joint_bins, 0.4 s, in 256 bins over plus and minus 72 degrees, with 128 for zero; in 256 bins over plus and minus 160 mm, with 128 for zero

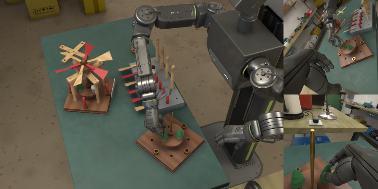R joints 99 11 -114 93 113 -22 26, 439 159 111, -41 31 -86, 62 79 0, 4, tips 14 27 105, 14 50 105, 5 38 53, -9 36 47, -19 36 42. L joints 64 124 -50 129 134 -64 -38, 295 372 264, 0 0 -100, -71 70 -1, 36, tips 12 -15 104, 18 -63 105, 3 -64 105, -10 -64 102, -23 -66 92. Torso joints 665. Base. Camera 764 866 1233, -21 -62 -75, -94 33 -1

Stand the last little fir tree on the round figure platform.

124 128 132 123 133 121 123 0 128 128 128 128 128 128 128 128 128 128 128 128 128 128 128 128 128 128 128 128 128 128 114 128 128 128 128 128 128 128 128 128 128 128 128 128 128 128 128 128 128 128
